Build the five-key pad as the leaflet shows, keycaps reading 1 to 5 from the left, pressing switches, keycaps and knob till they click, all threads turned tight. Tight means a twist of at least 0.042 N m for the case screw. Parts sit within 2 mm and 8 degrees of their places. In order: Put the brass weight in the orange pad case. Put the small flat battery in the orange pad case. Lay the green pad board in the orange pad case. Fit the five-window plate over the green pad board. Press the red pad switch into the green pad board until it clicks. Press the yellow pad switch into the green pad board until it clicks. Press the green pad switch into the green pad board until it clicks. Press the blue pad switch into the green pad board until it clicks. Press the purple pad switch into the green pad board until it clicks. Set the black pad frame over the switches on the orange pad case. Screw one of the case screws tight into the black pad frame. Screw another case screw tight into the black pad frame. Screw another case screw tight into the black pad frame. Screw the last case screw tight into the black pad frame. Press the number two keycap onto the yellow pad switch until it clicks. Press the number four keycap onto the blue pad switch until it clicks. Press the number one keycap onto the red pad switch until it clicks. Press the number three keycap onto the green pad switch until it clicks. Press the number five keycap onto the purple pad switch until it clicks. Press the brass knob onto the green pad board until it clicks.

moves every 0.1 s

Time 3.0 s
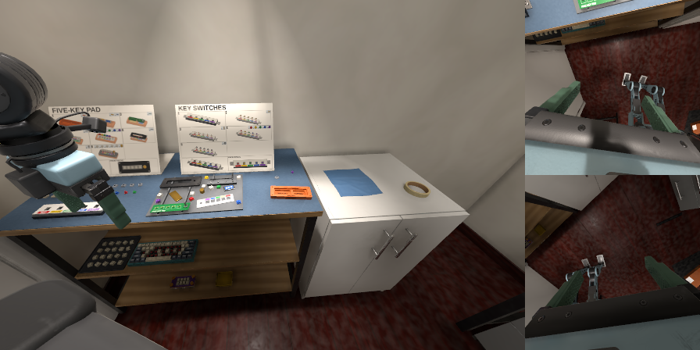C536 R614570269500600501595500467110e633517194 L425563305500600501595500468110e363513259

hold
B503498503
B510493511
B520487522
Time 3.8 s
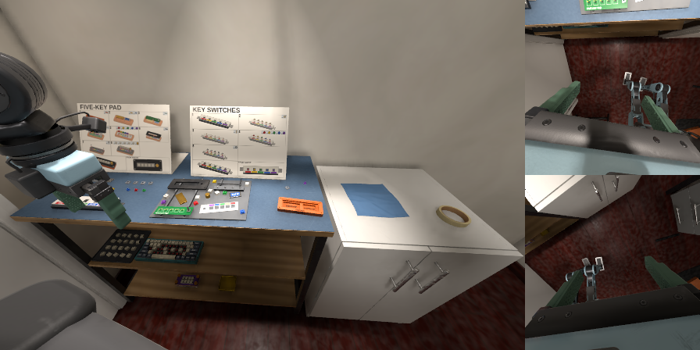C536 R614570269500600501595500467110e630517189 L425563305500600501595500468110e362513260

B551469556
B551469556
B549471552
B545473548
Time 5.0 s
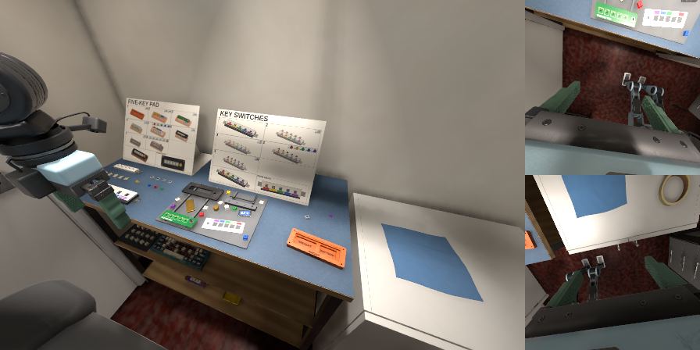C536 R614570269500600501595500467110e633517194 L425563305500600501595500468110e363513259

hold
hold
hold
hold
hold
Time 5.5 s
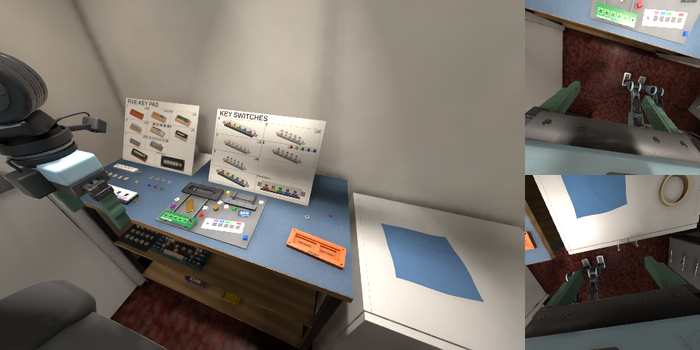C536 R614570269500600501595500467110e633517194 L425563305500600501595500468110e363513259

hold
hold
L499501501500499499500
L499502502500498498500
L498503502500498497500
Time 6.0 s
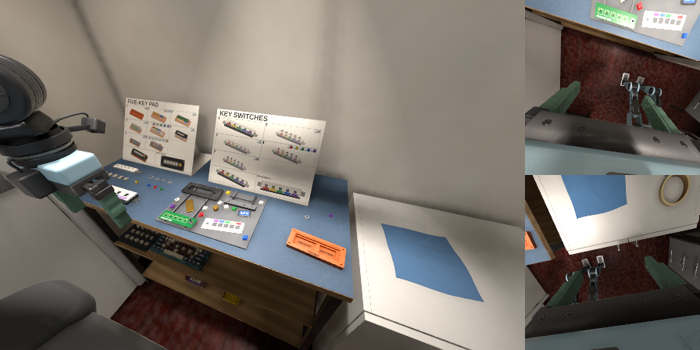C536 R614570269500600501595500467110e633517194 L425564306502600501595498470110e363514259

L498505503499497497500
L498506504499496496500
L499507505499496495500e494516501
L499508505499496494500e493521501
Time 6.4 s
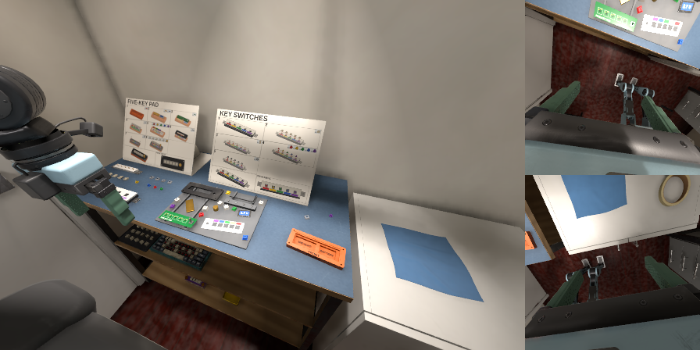C536 R614570269500600501595500467110e633517194 L424567308510600499596491475110e360520259

L500510506499496493500e494522502
L503511507499496493500e495522504
L505512507498496493500e496524507
L507514508498497493500e497526509
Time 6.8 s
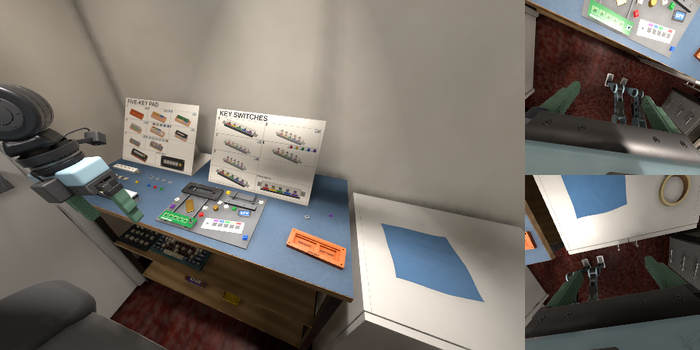C536 R614570269500600501595500467110e633517194 L425572311521598498596479482110e358530261

L509514509498498493500e499525511
L512515509497498493500e502525515
L516515509497499494500e504523518
L519514510497500495500e506522520
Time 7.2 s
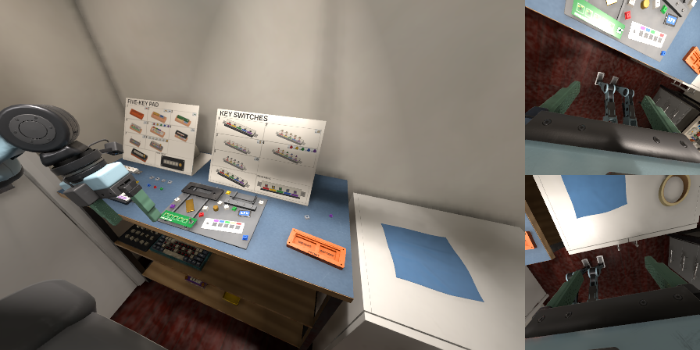C536 R614570269500600501595500467110e633517194 L431578315530595494594469485110e359541267

L521514510497501496500e508521522
Re499498500 L523514510498502497500e510518524
L525512510498503498500e512513526
L528511510498503499500e517510530
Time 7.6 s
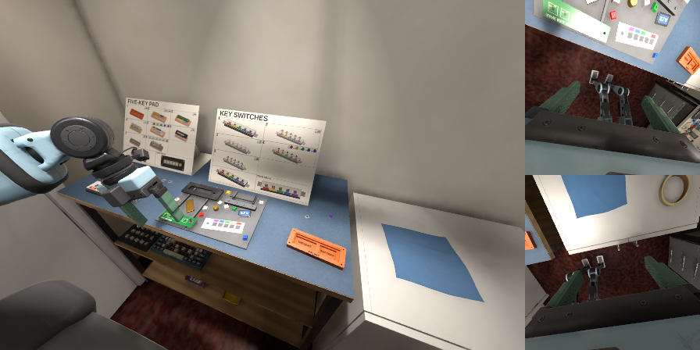C536 R614570269500600501595500467110e633516194 L442584319534593489592464483110e363549277

L528510509499504501500e516505528
L526510507500504502500e516501525
L524507508501504503500e518497525
L522506507501504504500e519494524
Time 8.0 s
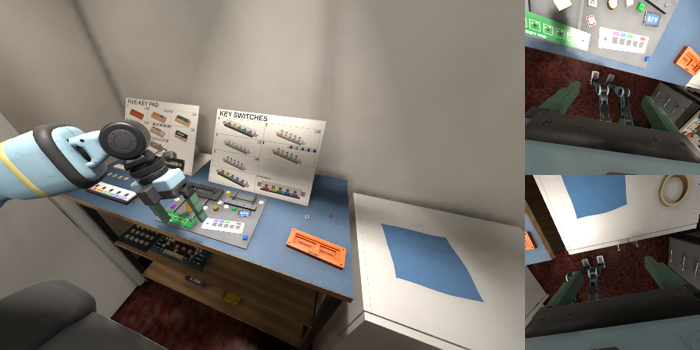C536 R614570269500600501595500467110e633516194 L453588323530595487592468477110e371550289

L520506507501504505500e518492522
L518504508502504506500e519488521
L514503508503503507500e518486518
L511502508504502508500e518483516
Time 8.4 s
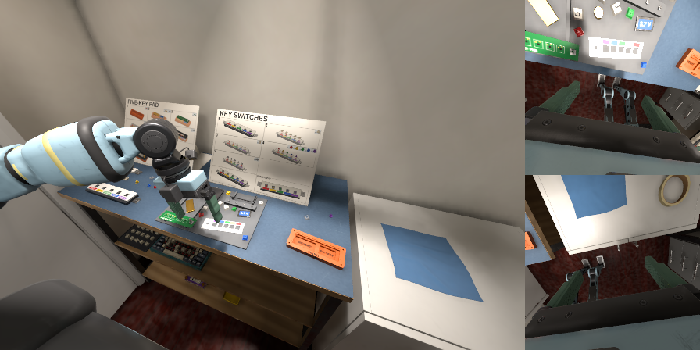C536 R614570269500600501595500467110e633516194 L460590326520597489593478472110e380545299

L509502507504502508500e517483514
L507501508504502507500e514485511
L505500508504501506500e513485509
L503499508504501506500e512485508
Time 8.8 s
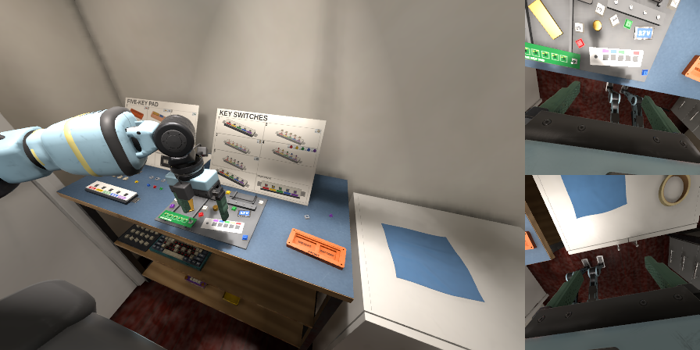C536 R614569269500600501595500467110e633516194 L463590329509599494594490469110e387537303

L501498507504501506500e512486505
L500499506503500505500e510487504
L500499505503500504500e508489503
L500498505502500503500e506491502
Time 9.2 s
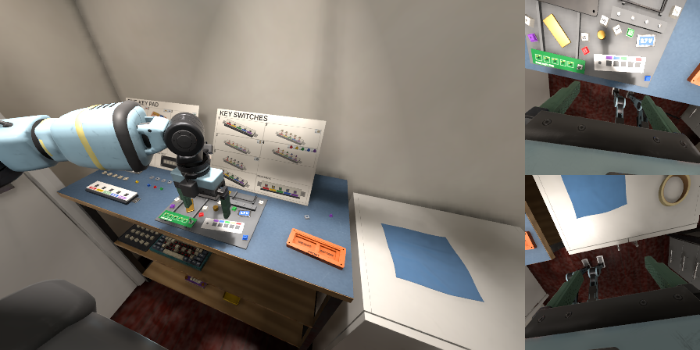C536 R614570269500600501595500467110e633516194 L464590332501600499595498468110e391532306

L499499503501500502500
hold
L500499500
hold
hold
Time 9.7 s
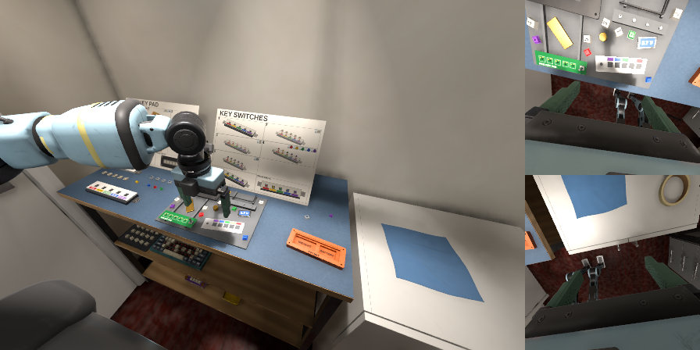C536 R614570269500600501595500467110e633516194 L463589333500600500595500468110e392530306

L493505509500505500460
L484510518500512500460
L476515526500520500460
L471518532501527500472
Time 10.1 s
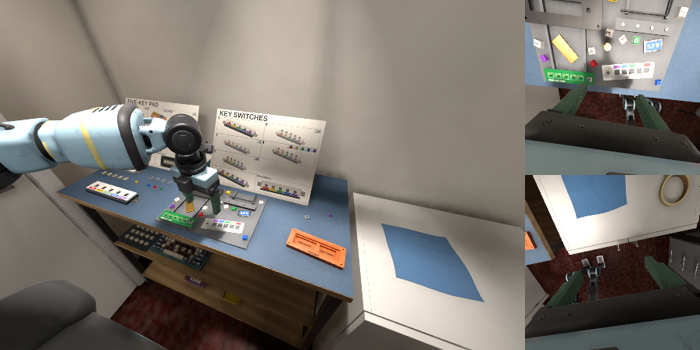C536 R614570269500600501595500467110e633516194 L457593340500600500588500452080e389533305

L469519535501531500500e493509497
L469519535500532500500e495507497
L470520534500531500500
L471522532501528500500
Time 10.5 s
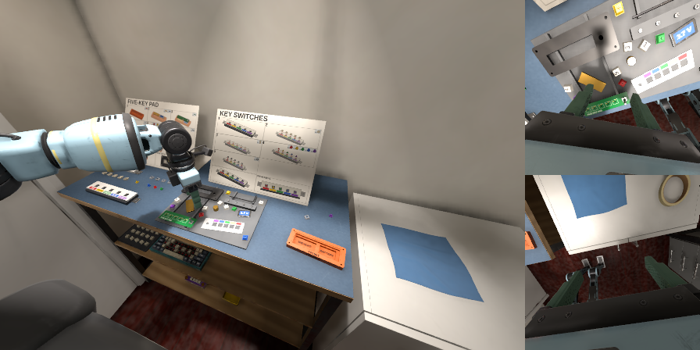C536 R614570269500600501595500467110e633516194 L443602355500600500556500417066e387538304

L481521522501521500500
L490520511501513500500
L497512504
L500504500500501500500
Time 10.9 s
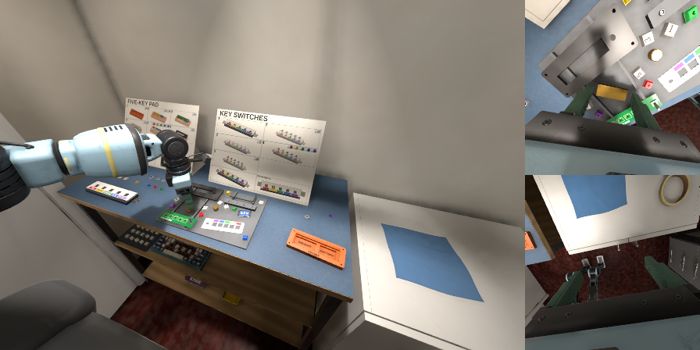C536 R614570269500600501595500467110e633516194 L438610362501600501537501407066e387542304

hold
hold
L499500500
L499502500500499500500
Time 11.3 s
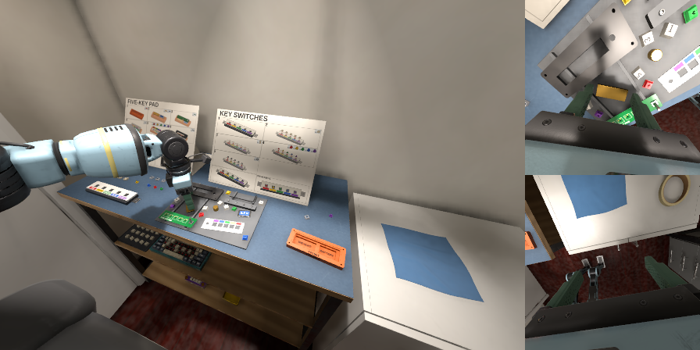C536 R614570269500600501595500467110e633516194 L438610361501600501537501407066e387542304

L499507500
L500511500
L500511499
L500507500
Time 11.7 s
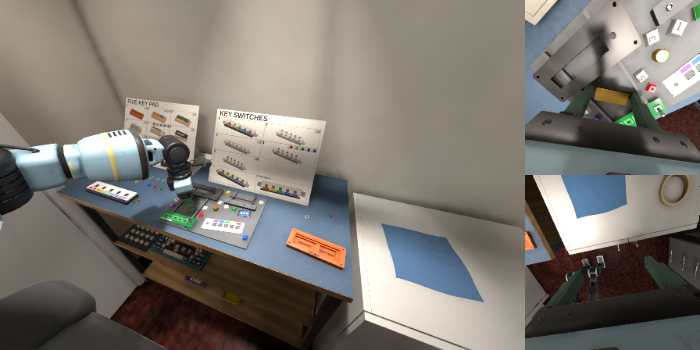C536 R614570269500600501595500467110e633516194 L437614361501600501538501407066e387543305

L500503500
hold
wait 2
L500500500500500500495
hold
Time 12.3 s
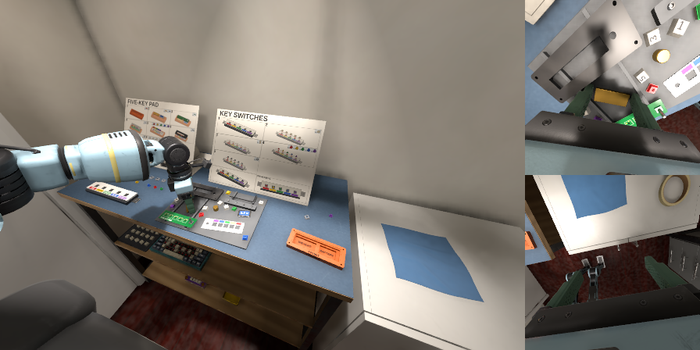C536 R614570269500600501595500467110e633516194 L437615361501600501538501407062e387544305

L500500500500500500495
hold
L500500500500500500495
hold
L500495500
L500487500
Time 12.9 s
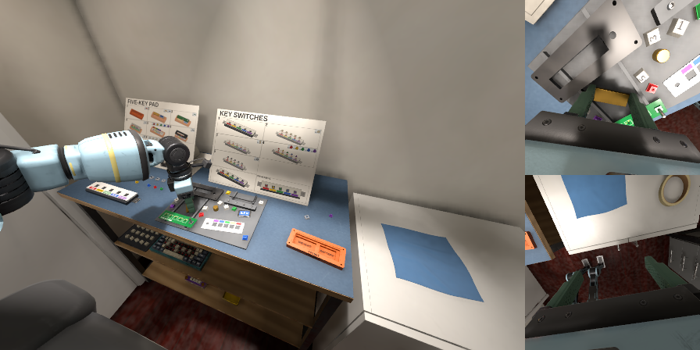C536 R614570269500600501595500467110e633516194 L437614361501600501538501407059e387543305

L504479499501499500500e500488499
Re501502500 L512473496501496499500
L525477490501494499500
L540488485501492499500
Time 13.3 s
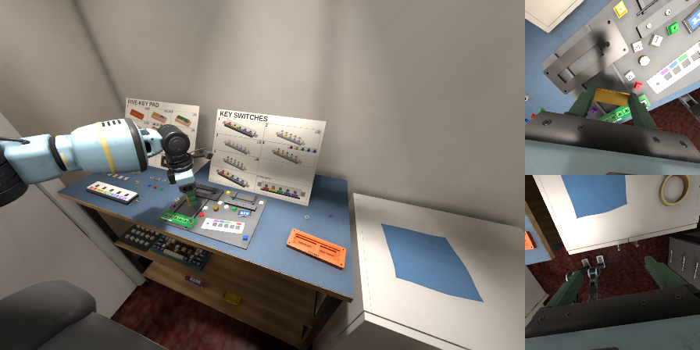C536 R614570269500600501595500467110e633517194 L443605359502600502543501410059e388539305

L550495482502491499500e520494513
L551500481502490499500e523494514
L551500481502489498500e525495514
L551500481502489498500e528494514
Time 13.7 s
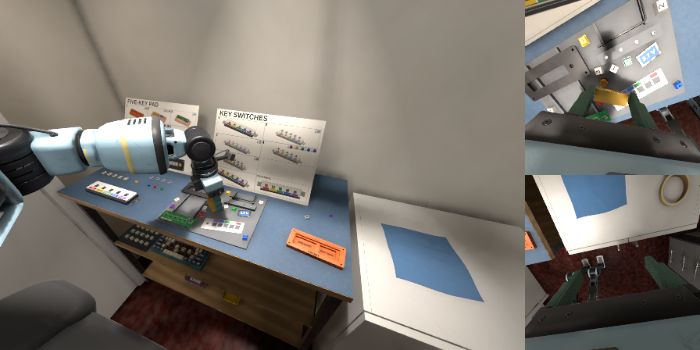C536 R614570269500600501595500467110e633517194 L465603351503600506556503417059e398537310

L551500480503489498500
L551500481503489498500
L550500481502489498500
L551500481502488498500e543496512
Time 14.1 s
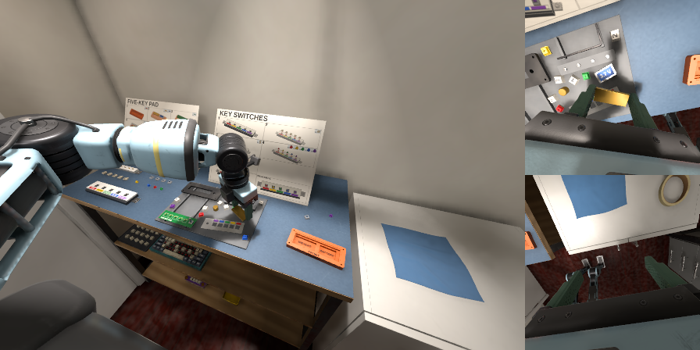C536 R614569269500600501595500467110e633517194 L488603342504599510569504428059e413535316

L551499481503489499500e544493509
L551499481503489499500e548495507
L552500481503489499500e548496504
L549502481503490499500e549499501
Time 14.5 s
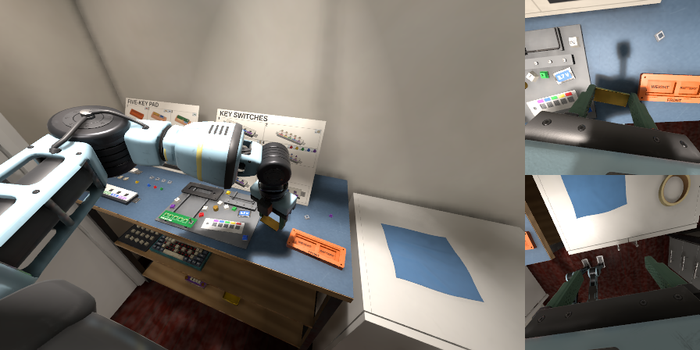C536 R614570269500600500595500467110e633517194 L511604333503599514581506441059e434534320

L550499482503490499500
L550505481502491499500
L540511484502493499500
L522517492502495499500
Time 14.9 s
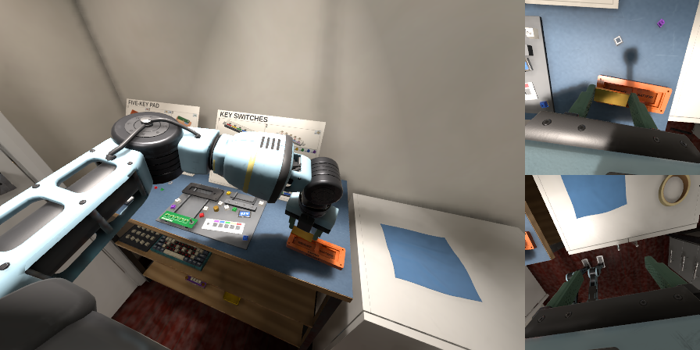C536 R614571270500600501595500467110e633517195 L531607326501598518588507453059e456536318

L507517498501497500500
L501508500
hold
hold
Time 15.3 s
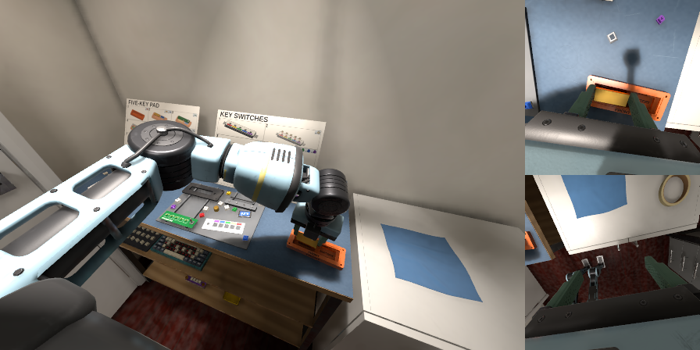C536 R614571270500600501595500467110e633517194 L534611325501598519589508456059e459539317

L498500500e499495500
L497501500e497497501
L498503500e498501501
L500505500
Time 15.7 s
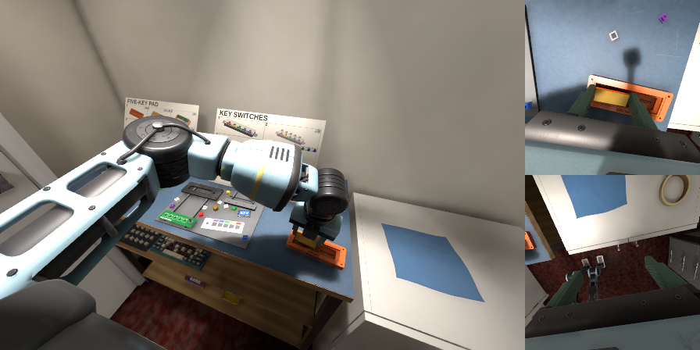C536 R614569269500600501595500467110e633517194 L533611325501598519589508455059e458537317

L501506500
L500507499500501500500
L500503499
L500501498499500500500
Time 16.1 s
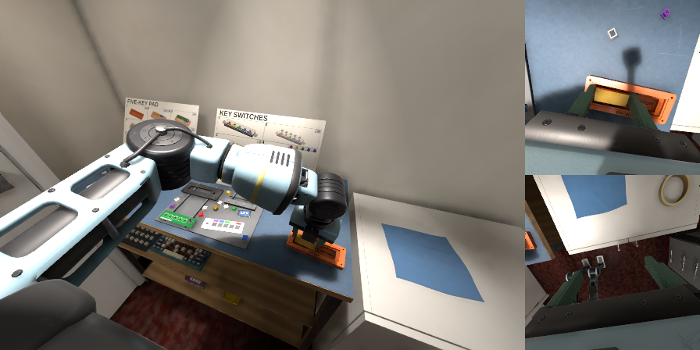C536 R614569269500600501595500467110e633517194 L533613324501598519589508455059e458539317

L500500498496499502500
L500501499492499504500
L501502499490499505500
L501502499490500505500
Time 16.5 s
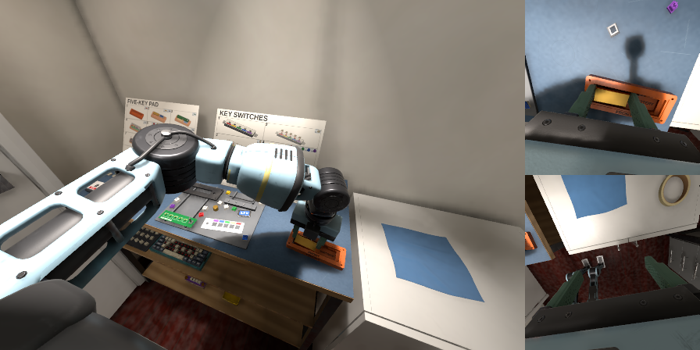C536 R614569269500600501595500467110e633517194 L533614324496599509589508455059e461541317

L500501500494500503500
L500501500
hold
hold
hold
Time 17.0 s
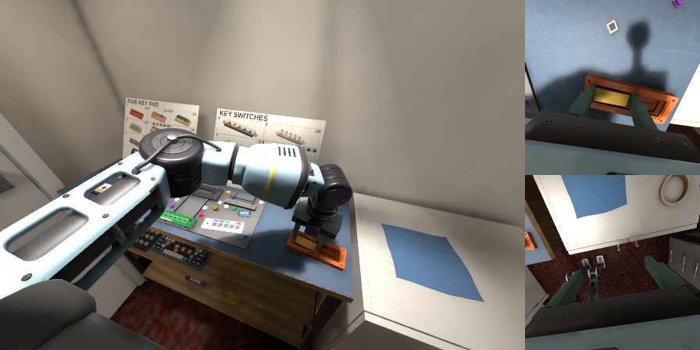C536 R614569269500600501595500467110e633517194 L533614324493600504589508455059e462542316

L500501500500500500510
L500501500500500500504
L500499500
L500495500
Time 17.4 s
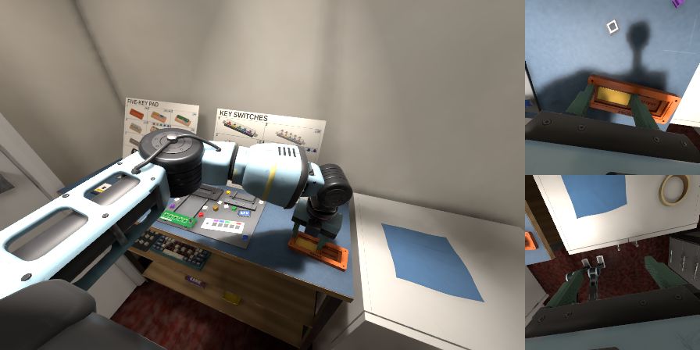C536 R614569269500600501595500467110e633517194 L533613324493600504589508455063e462542316

L495490503500499499500
L484487508500496499500
L472489514499494499500e472490506
L463495519499492498500e463493507
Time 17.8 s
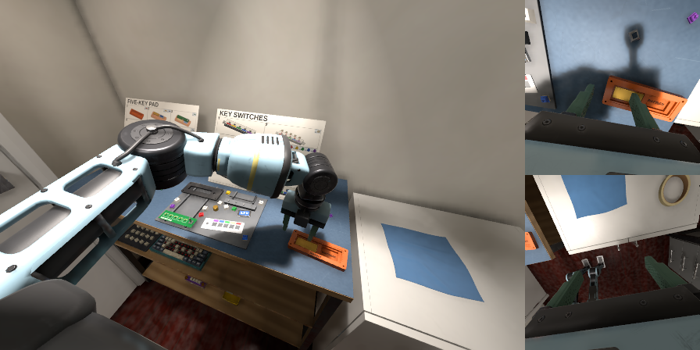C536 R614569269500600501595500467110e633517194 L524609329495600503592506461063e455539318

L458499522499490498500e458497506
L457500523499490498500e458500504
L457499523500489498500e457499501
L457501522500489498500e459501499
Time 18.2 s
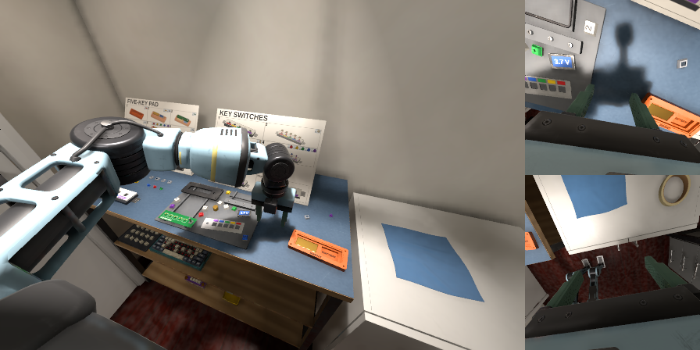C536 R614569269500600501595500467110e633517194 L505609339498600502597502476063e436538320

L457500522499490498500e461502497
L458500522499491498500e463501495
L463501519500493498500
L474503513500496499500
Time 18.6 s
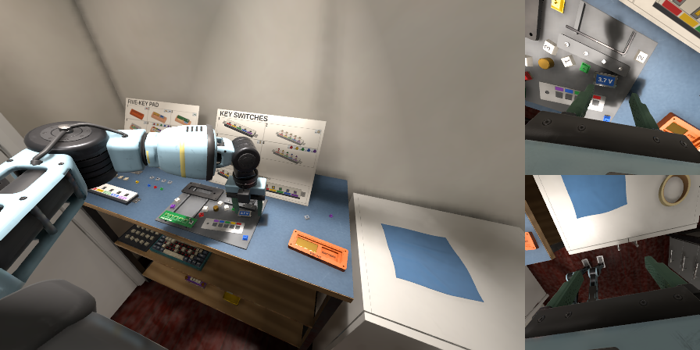C536 R614570269500600501595500467110e633517194 L488610348501600501599499488063e419539318

L485503508500497500500
L494501504
L499501501500500500500
hold
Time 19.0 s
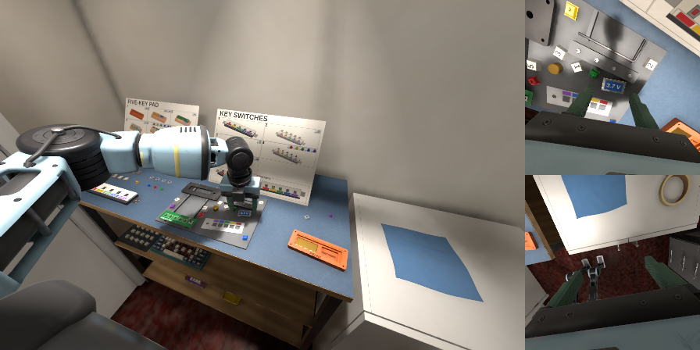C536 R614570269500600501595500467110e633517194 L485610349501600501600499490063e416540318

hold
L501501500500499500487
L501504500
L501508500500499500500
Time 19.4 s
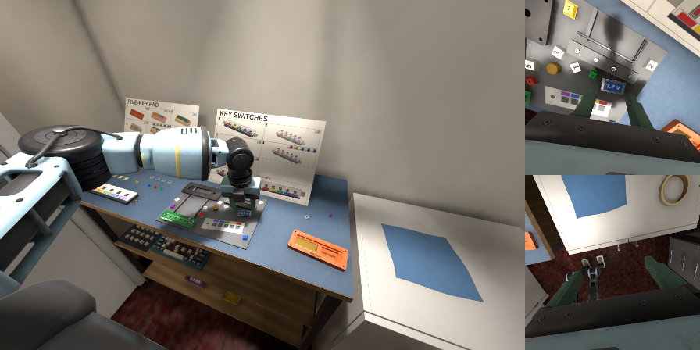C536 R614570269500600501595500467110e633517194 L485611349501600501600499491050e416541318

L500510500
L500509500
L500506500
L500503500
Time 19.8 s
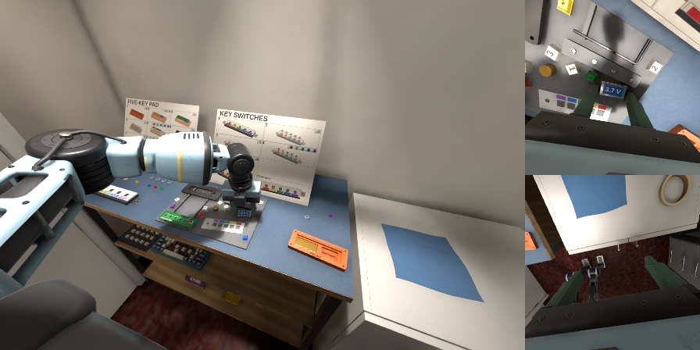C536 R614570269500600501595500467110e633517194 L485615349501600501600499492050e417543318

hold
hold
hold
L500500500500500500495
hold
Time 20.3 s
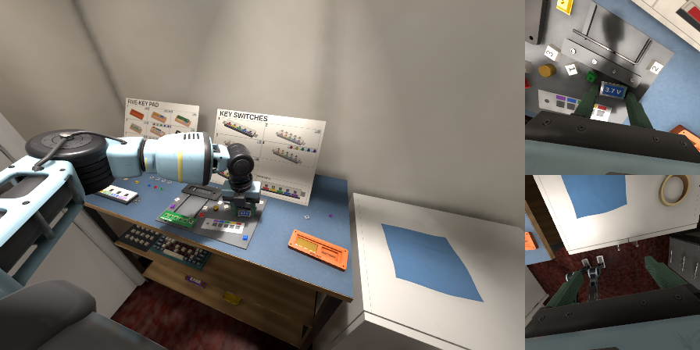C536 R614570269500600501595500467110e633517194 L485615349501600501600499492045e417543318

L500500500500500500495
hold
hold
hold
L500495500500500500495
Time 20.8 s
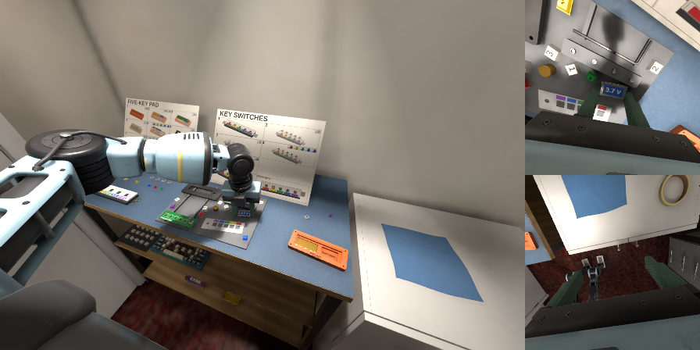C536 R614570269500600501595500467110e633517194 L485615349501600501600499492043e417543318

L500488500
L506483496499501500500
L516483490498503500500e512488502
L529487484498505500500
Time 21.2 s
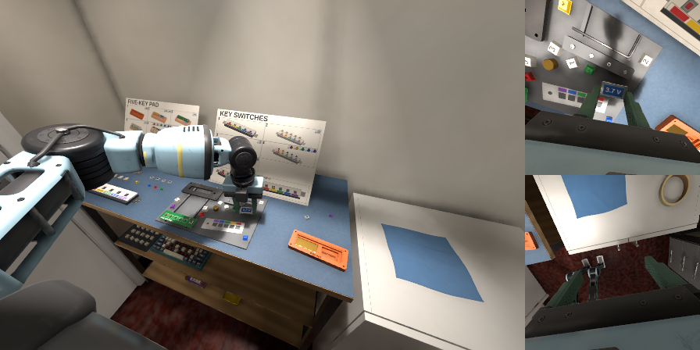C536 R614570269500600501595500467110e633517194 L489609347502600499599498489043e419539318

L539493478497507499500
L545498474496508499500
L547500474496509499500
L546500474495509499500e541503502
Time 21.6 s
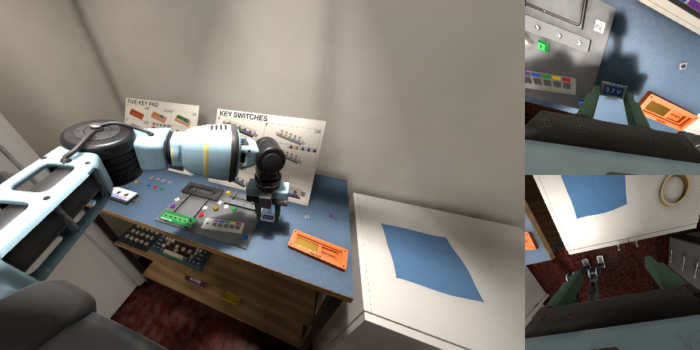C536 R614570269500600501595500467110e633517194 L507607337502600494597497478043e433540320

L546500473495509499500e542503500
L546500473496509499500e541502497
L546501473496509499500
L546500474496509499500
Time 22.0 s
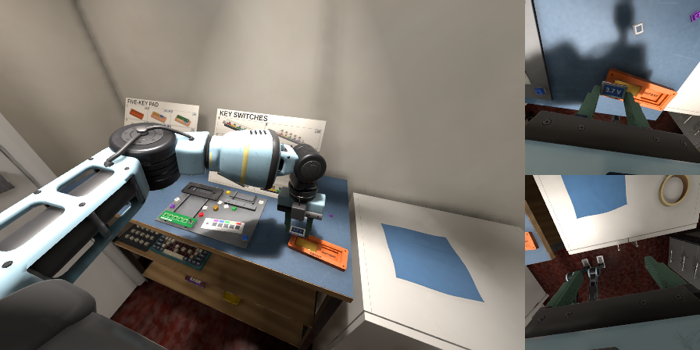C536 R614569269500600501595500467110e633517194 L528606325502599487593494465043e452541319

L545502474496508499500
L537504478497506500500
L525510486498504500500e526505490
L513511493e515503494
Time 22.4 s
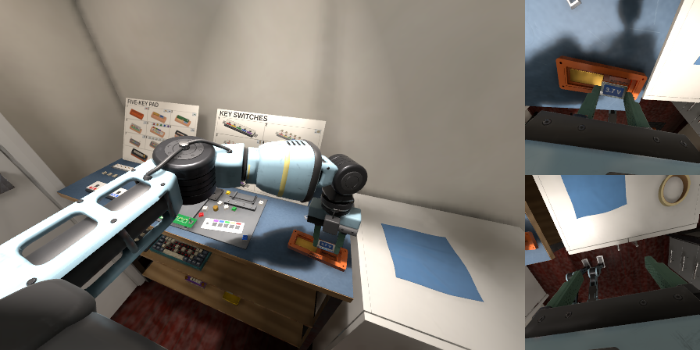C536 R614570269500600501595500467110e633517194 L544609315500598481589492456043e469545314

L504505498500501499500e504504499
Le500503501
hold
hold
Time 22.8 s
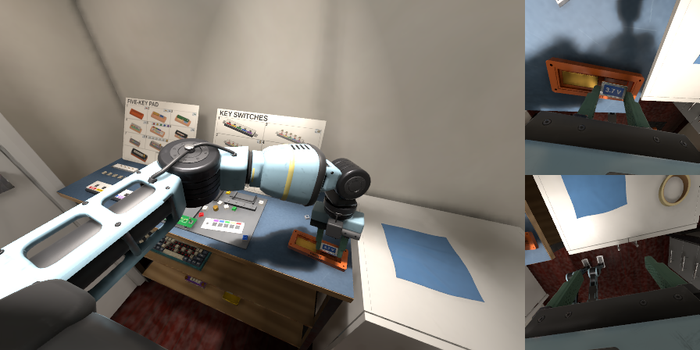C536 R614569269500600501595500467110e633517194 L545610314501598481589491455043e470546314

hold
L502500498
L504500497
L503502498
